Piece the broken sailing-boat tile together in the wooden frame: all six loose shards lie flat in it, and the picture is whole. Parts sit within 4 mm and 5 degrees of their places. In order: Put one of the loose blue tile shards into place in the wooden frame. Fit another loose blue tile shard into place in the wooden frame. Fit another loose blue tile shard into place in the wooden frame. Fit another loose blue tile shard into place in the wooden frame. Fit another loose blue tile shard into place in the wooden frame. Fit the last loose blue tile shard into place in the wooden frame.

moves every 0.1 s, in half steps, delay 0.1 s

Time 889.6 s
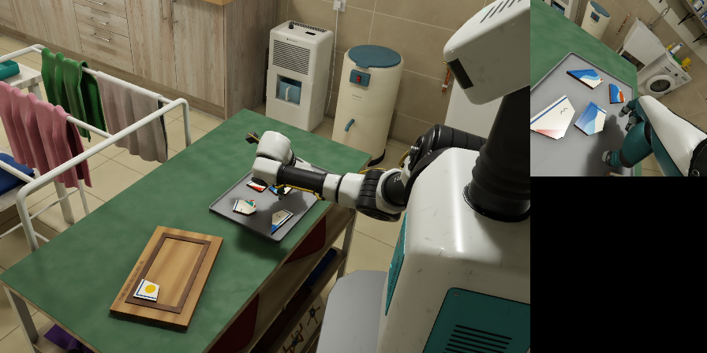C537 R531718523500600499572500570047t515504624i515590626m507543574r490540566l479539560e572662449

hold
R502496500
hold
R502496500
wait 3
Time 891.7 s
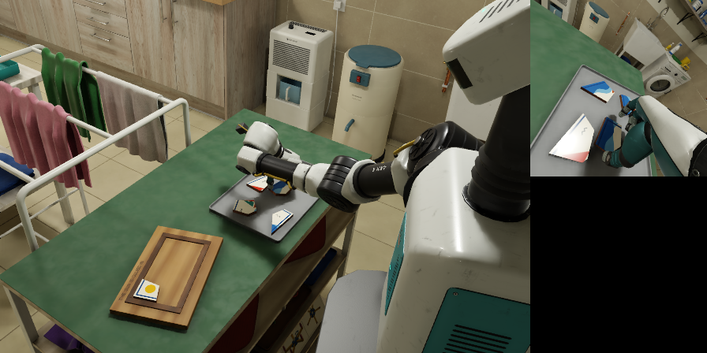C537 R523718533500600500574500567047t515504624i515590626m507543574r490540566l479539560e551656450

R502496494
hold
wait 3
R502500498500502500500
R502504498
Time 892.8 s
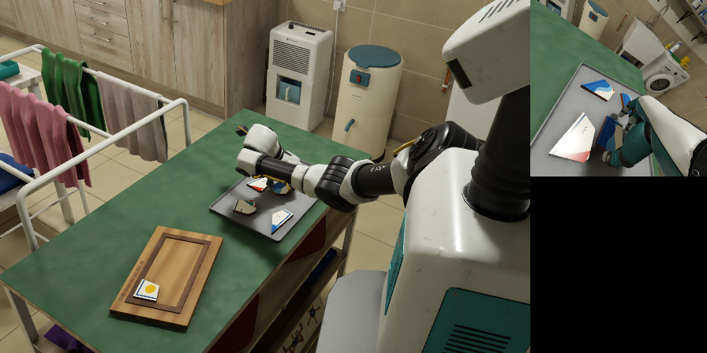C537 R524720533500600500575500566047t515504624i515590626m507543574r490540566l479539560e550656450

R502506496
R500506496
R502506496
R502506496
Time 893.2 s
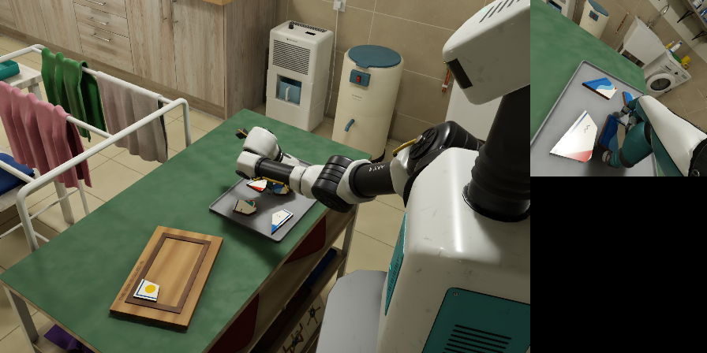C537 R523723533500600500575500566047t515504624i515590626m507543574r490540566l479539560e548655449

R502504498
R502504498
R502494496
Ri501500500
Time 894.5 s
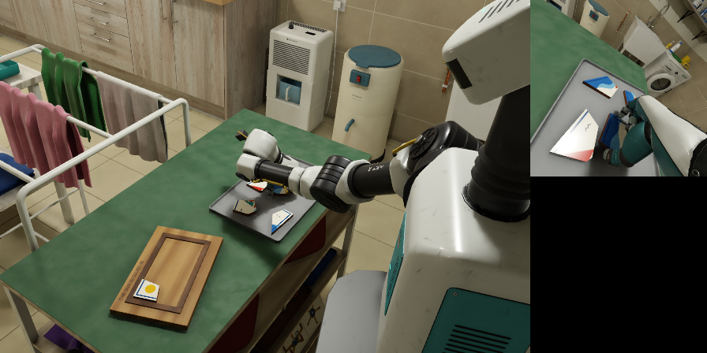C537 R524724533500600500575500566042t515508624i515586626m507543574r490540566l479539560e548655449

R502496496500498500500t500504500
Rt500499500i499500500
Rt500503500i500496500m500500499r500500499l500500499
Rt500508500i501491500m500500497r500500497l500500497
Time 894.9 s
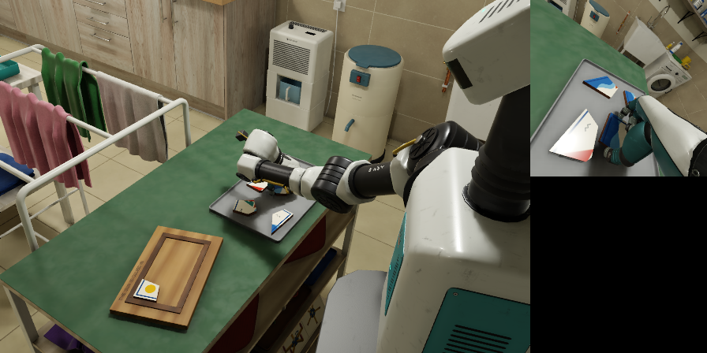C537 R524724533500600500574500567039t515510625i515584625m507543574r490540566l479539560e548656449

R502492496
R502484496t500508499i501491499m500500497r500500497l501500497
R500472496500498500500t500509499m500500497r500500497
R497458490502492500500m500500497r500500497l501500498
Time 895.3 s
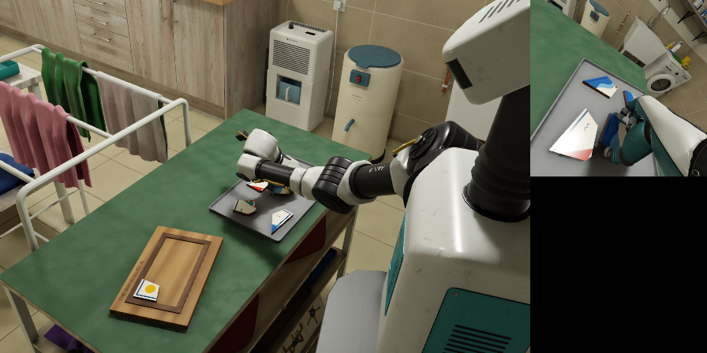C537 R524723533500600500574500567037t515511625i515582626m507543571r490540563l479539557e549656449

R490456477502480500500m500500497r500500497l500500498
R481460461500464500500
R470470448498448500500t501508500m500500497r500501497l500500498
R461480433500434500500
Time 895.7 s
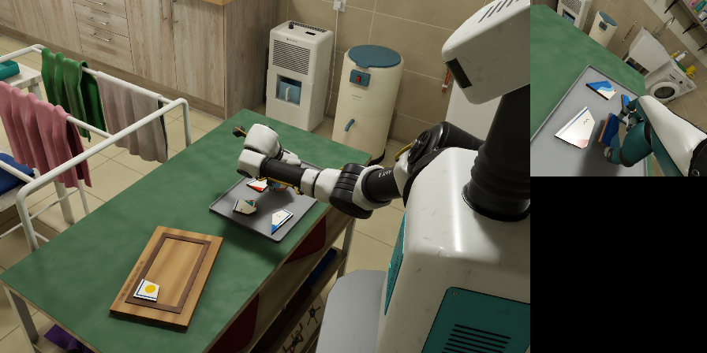C537 R521716529500600501565499576037t515511624i515582625m507544567r490540560l479539554e560660449

R454490421500424500500m500500497l500501498
R451496418500420500500
R449498420498418502500i500492500m500501498r499501499
R449498420498416502500
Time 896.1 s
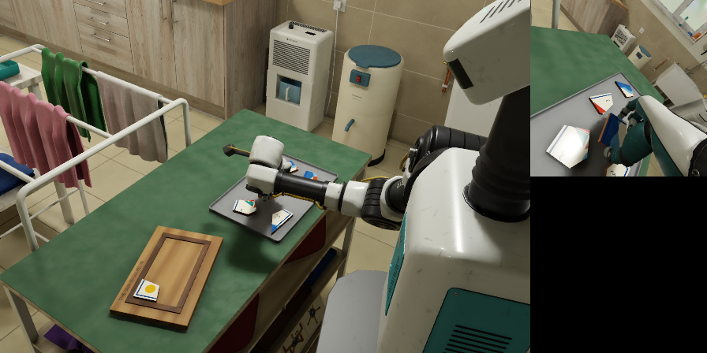C537 R512713514501600501519499598037t515511625i515582625m507544564r490541558l479540552e576665445

R448498420500416500500m500501499r500501499l500501499
R447498418500418500500
R447498418500418502500
R449496420500418502500r499501499l500501500
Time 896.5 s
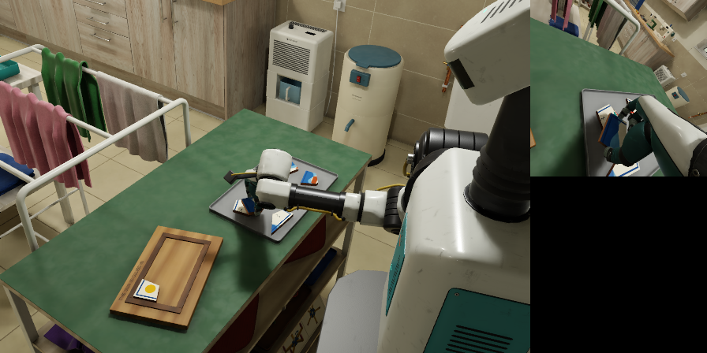C537 R502713498500600501462499592038t515511625i515582625m507545563r490542557l478541551e586667442

R449498420500416502500
R448496420498418502500
R448498422498418500500
R446496422500418500500
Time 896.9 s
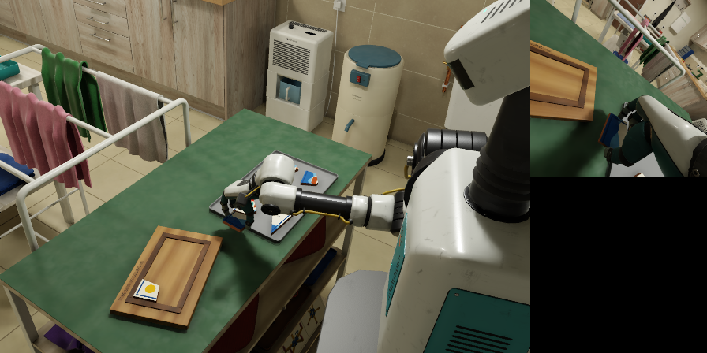C537 R492714482499600501418499557038t515511625i515582625m507545563r489542556l478542551e588668440

R446496422500418502500
R448496420498418502500
R448498420498418500500
R448498420498418500500
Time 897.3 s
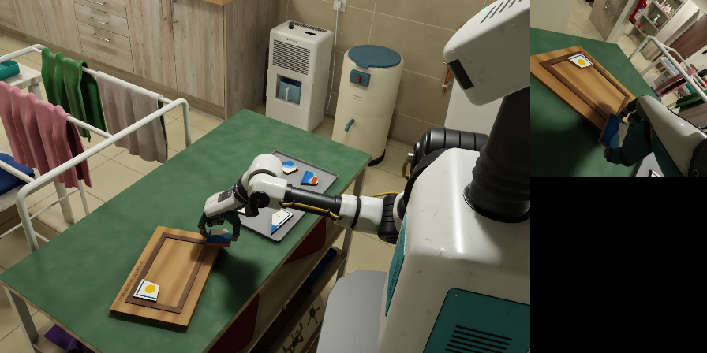C537 R482713466499600501400499502038t515511625i515582625m507545563r489542556l478542551e581670438

R448496420498418500500
R448496420500418500500
R446496420500416500500
R448496422500418500500
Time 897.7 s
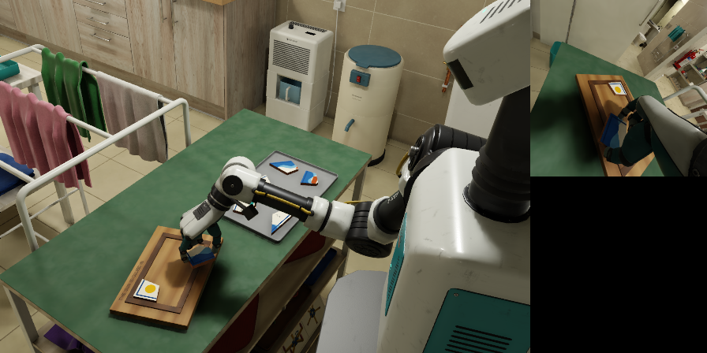C537 R472714450499600500415500447038t515511625i515582625m507545563r489542556l478542551e563673432

R452496424498424500500
R461502435500434500500
R468508446500446500500
R477510460500460500500
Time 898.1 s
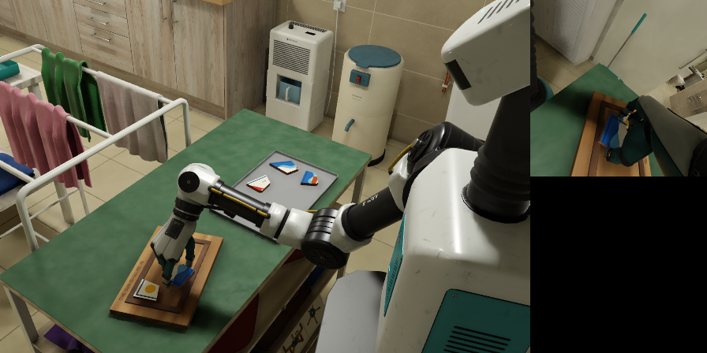C537 R462714435499600499455499411038t515511625i515582625m507545563r489542556l478542551e540670423

R486506473500474500500
R495502486
hold
hold
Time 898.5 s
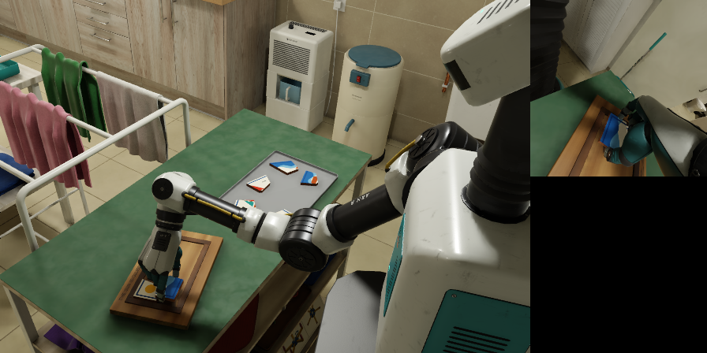C537 R458716429500600499474499403038t515511625i515582625m507545563r489542556l478542551e531666418

hold
hold
hold
Rt499509499r500501500
hold
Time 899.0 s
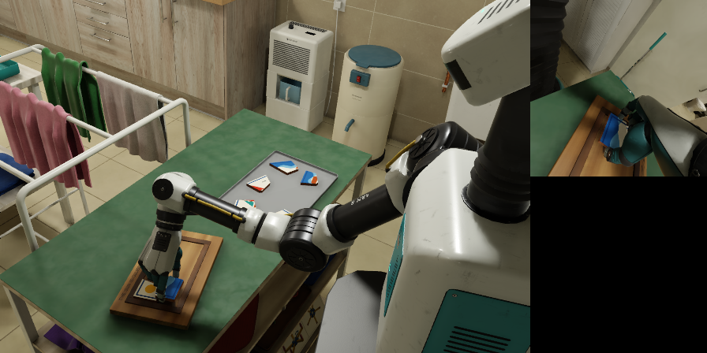C537 R458717429500600499474499404038t515511625i515582625m507545563r489542556l478542551e531666418

hold
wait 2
R502498500
hold
hold
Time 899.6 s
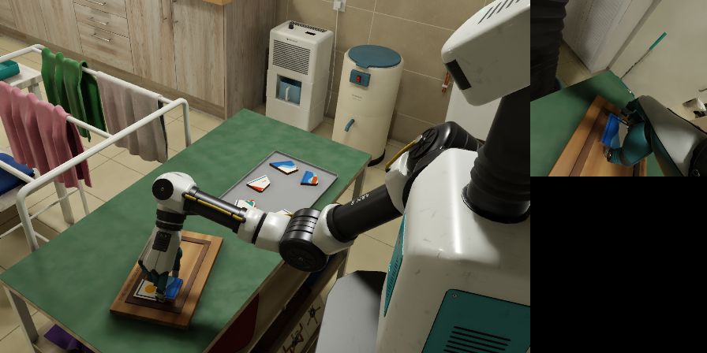C537 R458717429500600499474499404038t514511624i515583625m507545563r490543556l478542551e531666418

hold
R504496496
R506494496t501508500
R506496494
R506496496
